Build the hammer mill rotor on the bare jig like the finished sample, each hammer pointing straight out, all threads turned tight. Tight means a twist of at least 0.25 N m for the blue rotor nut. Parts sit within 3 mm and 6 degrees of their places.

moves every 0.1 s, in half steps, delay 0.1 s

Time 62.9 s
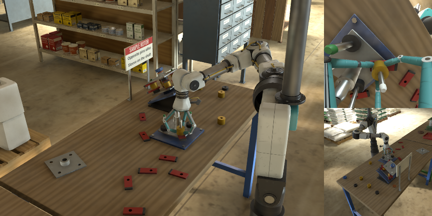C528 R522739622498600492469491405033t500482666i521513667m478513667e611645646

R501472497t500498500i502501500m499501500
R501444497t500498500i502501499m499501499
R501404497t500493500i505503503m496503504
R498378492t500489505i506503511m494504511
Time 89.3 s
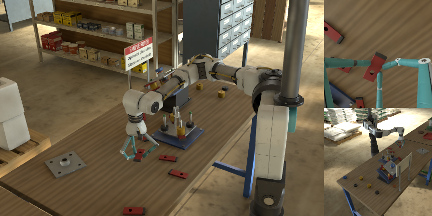C528 R474736574499600500405500530029t500473666i511512664m487513665e545652627

R559446643502590499500e609474561
R559448643502590499500e610474554
R559448643500588500500e609478546
R560448645500584500500e605478539
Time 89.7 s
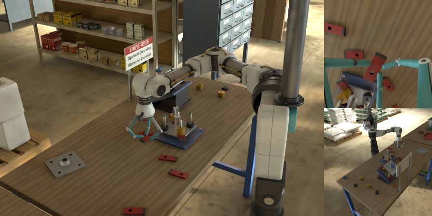C528 R483728597500600500430500572029t500472666i511512664m487513665e563648638

R560450645500576500500e601480532
R558452641502566499500e596482525
R555456636502554499500e586484519
R549468614501540497500i498490497m504488494
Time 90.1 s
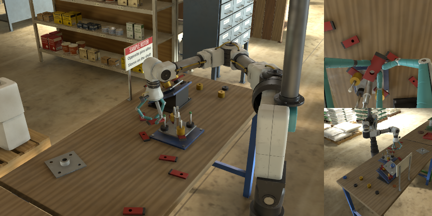C528 R492721620499600500465500594029t500472666i511512664m487513665e579644644

R536484585502524499500
R522498552500512500500
R513508525
R506510508502502499500
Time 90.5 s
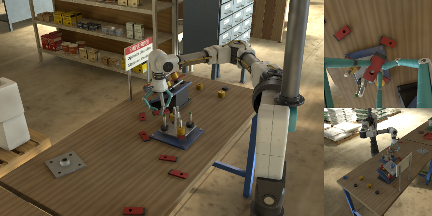C528 R497719634500600500479500598029t500472666i511512664m487513665e588643646

hold
Ri499490498m503487495
hold
hold
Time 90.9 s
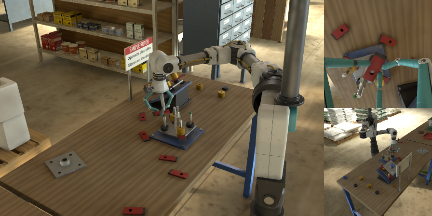C528 R498720635500600500479500598029t500472666i511512665m487513665e589644646

R501504497499506507500
R501512497498510514500
R504524498
R504536498500506509500
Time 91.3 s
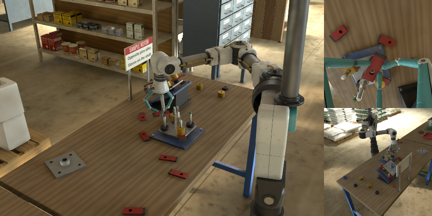C528 R497722635496600500482499598029t500472666i511512665m487512665e591644646

R501560497500502504500
R501578497
R501578497
R501566497
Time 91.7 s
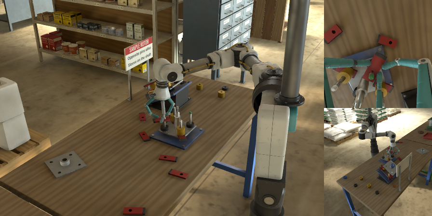C528 R497731635494600500484499599029t500472666i511512665m487512665e593647646

R501540497t500516493i500490498
hold
hold
hold
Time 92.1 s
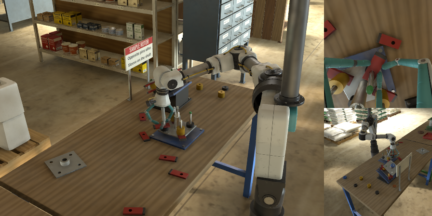C528 R497739635494600500484499599029t500472666i511512665m487512665e592650646

Rt500512494i499495498m502490496
Rt500504499i500498500m501497499
R503496496t500499500i501500500m499500500
R503492496t500499503i502500500m499501500
R503470496t500498505i502501500m498501500
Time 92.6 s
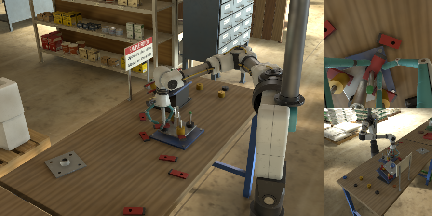C528 R497738635493600500484499599030t500471666i511512665m486513665e592650646

R502442495500498500500t500498508i503501500m497501500e505482502
R499402489500490500500t500495516i507503501m493503501e508468503
R497372477500480500500t500496510i512504505m490503505e501462502
R490366445500462500500t500499502i511503506m491502506e487462500
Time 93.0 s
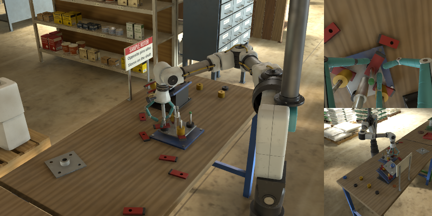C528 R497732635493600500482499598038t500467677i515514666m482515665e593647646

R485378409501446497500t500502492i508501504m494500504
R479414374501430497500t500503490
R473446350501418497500
R471478337501408497500
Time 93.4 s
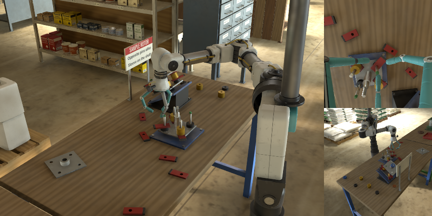C528 R495713623494600498458499591051t500468675i527516671m473516671e589642646

R470500331501400497500e406502478
R469516329501392497500e395504470
R471528328501386497500e392508465
R472536330502382499500e385514455
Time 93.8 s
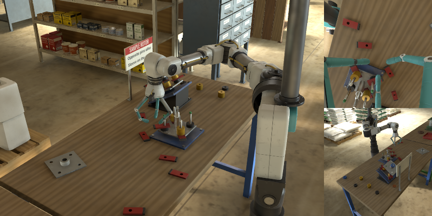C528 R491711597497600497418499557051t500468672i527516671m473516671e574641642

R473542332502380499500e383520447
R471546333502378499500e381526437
R471548333503378501500e380526426
R471548333501378502500e386528421
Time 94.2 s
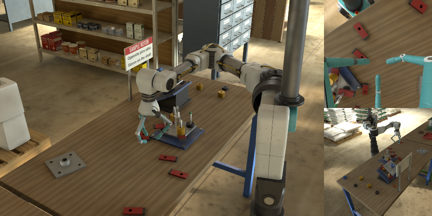C528 R486717571500600497400500495051t500468672i527516671m473516671e555644634

R474550334501380502500e387526409
R474550334501384502500
R472552335501390502500
R472552335501398502500
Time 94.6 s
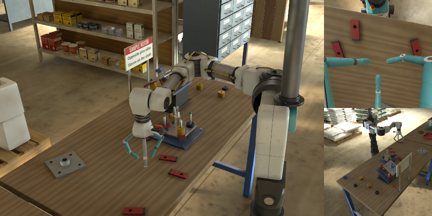C528 R482726545501600499424500435051t500468672i527516671m473516671e535648619

R473552336501404502500
R475552340500414504500e421528376
R476552351500424504500
R482548381499442503500
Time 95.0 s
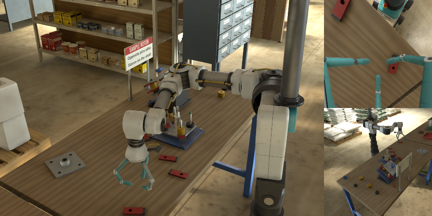C528 R477734519501600500469500405051t500468672i527516671m473516671e520653599

R489542416499460503500
R494532454499476503500
R498524479
R500514491
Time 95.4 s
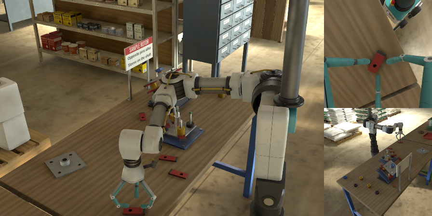C528 R475742504500600500495500400051t500468672i527516671m473516671e514656586

hold
hold
hold
hold
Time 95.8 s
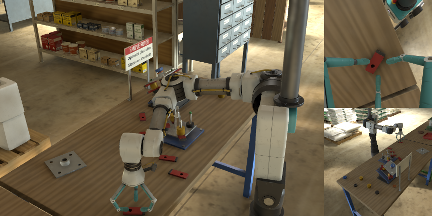C528 R475744503500600500498500400051t500468672i527516671m473516671e514658585

hold
R501516497
R501532497502502499500
R501544497
R499546498
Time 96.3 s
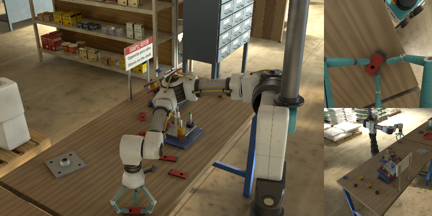C528 R475747503500600500497500400051t500468672i527516671m473516671e514659585

R501540497
R501530497
R501518497
Rt500499501m499500501
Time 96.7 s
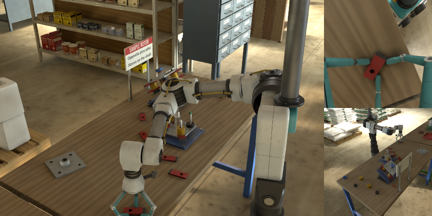C528 R475752503500600500497500400050t500469670i527516670m473516671e514662584

hold
Rt500499502i500500502
hold
Rt500499503m499500502
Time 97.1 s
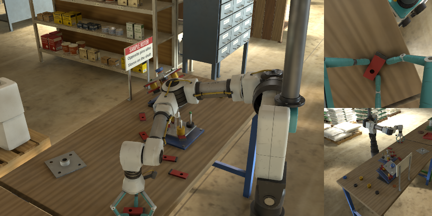C528 R475752503499600501497501400050t500469670i527516670m473516670e514662583

Rt500502498i498498498m502499498
Rt500505497i496497497m504498497
Rt500505498
Rt500499500i496498500m504498500
Ri500500501m504497500
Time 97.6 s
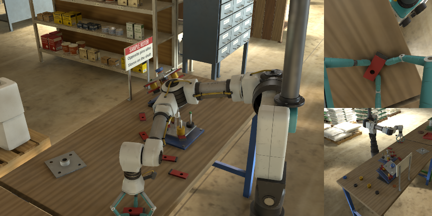C528 R474752503500600501497501400044t500472667i524514667m476515667e514663583

Rm504497500
Rm504497500
Rm504497500
hold
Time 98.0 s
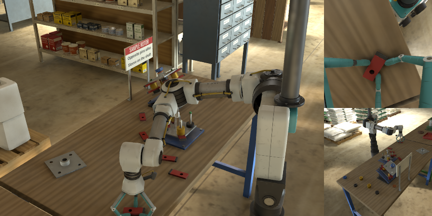C528 R474752503500600500497500400041t500471666i523513667m480513667e514663583

Rt500502500i497499499m502498499
Rt500507497i491495496m507495496
Rt500512495i486492493m512492493
Rt500513495i487491494m513490493
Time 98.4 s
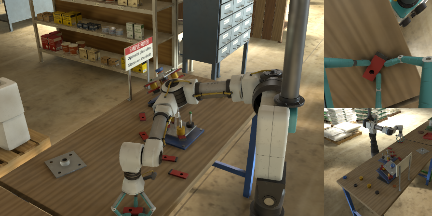C528 R474753503500600501497501400036t500472665i519513665m483513666e514663583

Rt500513496i491491496m511489494
Ri495491497m507489495
R504498496t500513495i497490497m506488495
R505488497
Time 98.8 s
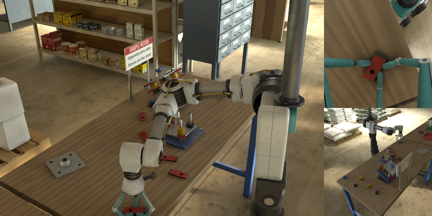C528 R474753503500600501497501400029t500472665i513512664m488512665e514663583

R507478501i498490497m504487495
R510466511
R524456542e516470550
R540450578500498500500e534464584
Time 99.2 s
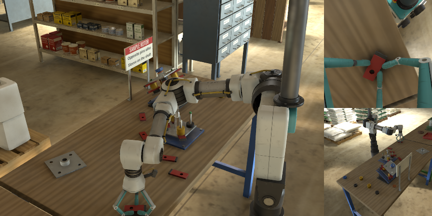C528 R475750504500600500497500400029t500471666i513511664m489512665e514662585

R555448613t500515494i499490498m503486496e554460616
R568448634499496498500e575464635
R574450646499494498500e590464638
R576452650501492497500i500490497m502486494e603462636
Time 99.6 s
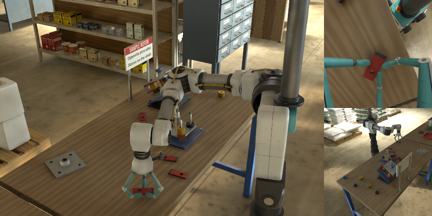C528 R483742521500600500498500400029t500471666i513511665m489511666e521656601

R577454652502492499500e615462630
R576454650502490499500i501490497m501486494e624460621
R576456650502490499500e636462613
R576456650501490497500e646464603
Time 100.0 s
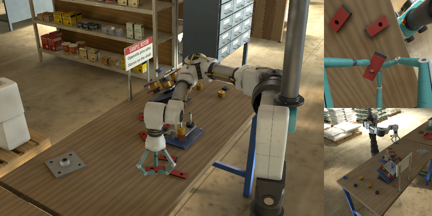C528 R495735546500600500503500400029t500471666i514510665m489511666e539650622

R579458651501490497500e660468594
R577458652501490497500t500516493i501490498m500486496e667472581
R579458651502490499500e673476567
R576458650502490499500e678478555
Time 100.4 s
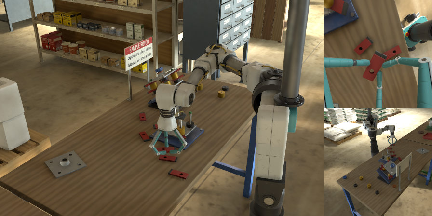C528 R507729571500600499509499400029t500471666i514510665m488511666e563645638

R576460650502490499500e677482540
R577460652501490497500
R577462652501490497500
R577462652502490499500
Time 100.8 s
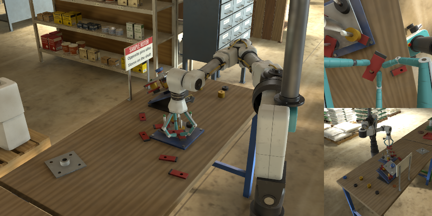C528 R517724592500600499514499401030t500471666i514510666m488511666e591642646

R580464652502492499500
R580468652502492499500
R578472649
R573480640502496499500
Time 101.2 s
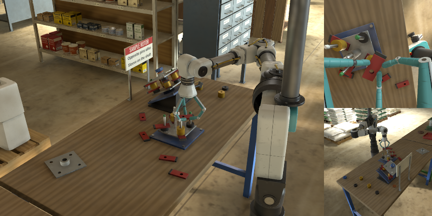C528 R529718617501600499518499402030t500471666i514510666m488511666e616642646

R557494612
R543510579502498499500
R524518542
R512518519
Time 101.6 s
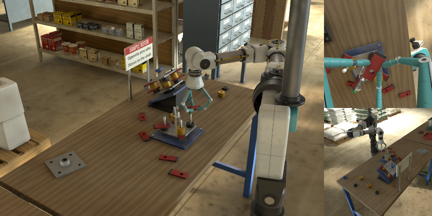C528 R538717637501600499520499402030t500471666i514510666m488511666e629642643

R504512504
hold
hold
hold
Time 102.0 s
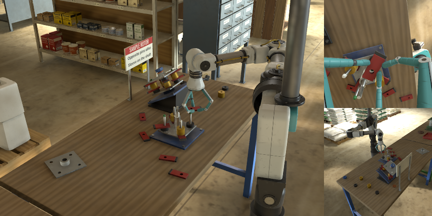C528 R540720640501600499520499402030t500471666i514510666m488511666e631642643

hold
R499502494499502494500t500516492m501487495
R495508491496506488500
R495522491496506488500
R497536495
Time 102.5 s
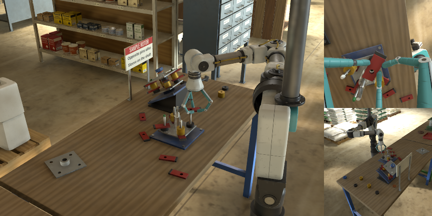C528 R540721639505600498519498402030t500471666i514510666m488511666e629642643

R502558495
R503576496
R501578497
R501566497
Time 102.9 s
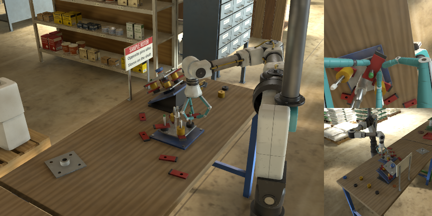C528 R540731639507600498518496402030t500471666i514510666m488511666e625643644

R501540497
hold
hold
hold
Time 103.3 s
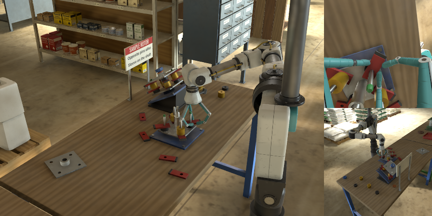C528 R540738639507600498518496402030t500471666i514510666m488511666e624644644

R501498497
hold
Rt500513494i499495498m501490496
Rt500504498i500497499m500497499
R501496497t500499501i501500500m499500500
R502494499t500498504i502500500m499500500
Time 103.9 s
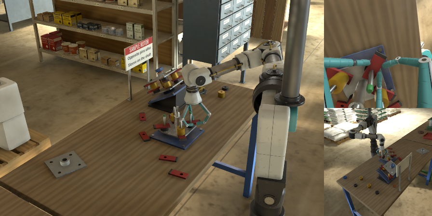C528 R539738639507600498518497402030t500471666i514511666m488511666e624644644

R502490499t500498507i503501500m498501500
R502476499t500498509i503501500m498501500
R502456499t500495516i507503500m493503500
R502424499t500496512i510504505m488505505
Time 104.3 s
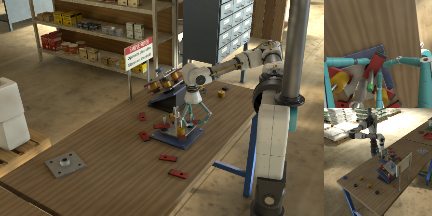C528 R540737639507600498518497402035t500468674i517512666m486513666e624644644

R509402500501502502500t500499503m489503505
R526400507503508505500t500502493i505502504
R546414515505512509500t500503490
R556440518503512510500t500503490m499500500
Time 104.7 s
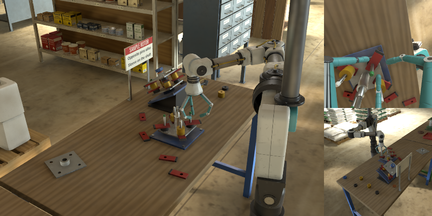C528 R540725640506600498516497401052t500465682i527516671m474516671e628642643

R552460518502510508500
R535480511
R519490506501504502500
hold
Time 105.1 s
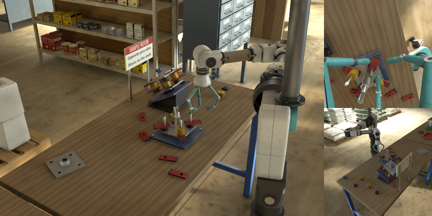C528 R548717643501600499511499401051t500468672i527516671m473516671e639641639

R504496498
hold
hold
hold
B499496501
